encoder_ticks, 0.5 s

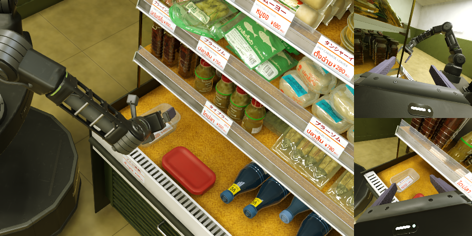R joints 3 29 -16 101 51 58 21, 563 -139 176, 23 76 -60, 88 11 47, 106. L joints -86 -46 -97 105 19 76 80, 439 219 335, 11 -99 -11, -99 -11 5, 110. Torso joints 312. Camera 568 -1169 1392, 4 65 -76, 100 3 8
2076,2376,1864,3199,2629,2710,2282,106,1072,1530,944,3239,2261,2910,2961,110,312

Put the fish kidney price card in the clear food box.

2108,2375,1836,3168,2758,2749,2405,109,1072,1531,944,3239,2261,2910,2961,110,312
